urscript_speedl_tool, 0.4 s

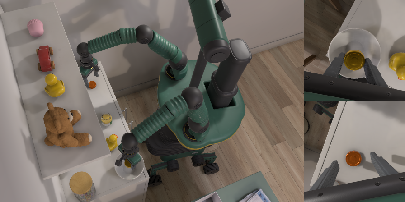R -251 1491 993, 5 100 -3, -50 0 -86, 79. L -16 1451 495, 0 100 0, -66 0 75, 49. Base. Camera 2361, 6 86 50, 100 -6 0

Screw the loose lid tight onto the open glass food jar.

speedl(in_tool([-0.016, -0.011, -0.002, 0.00, -0.10, -0.04]), a=5) # right
rq_move(72) # right
speedl(in_tool([0.000, -0.001, 0.001, 0.00, 0.00, 0.00]), a=5) # left
rq_move(164) # left
set_base([0.000, 0.000, 0.000])
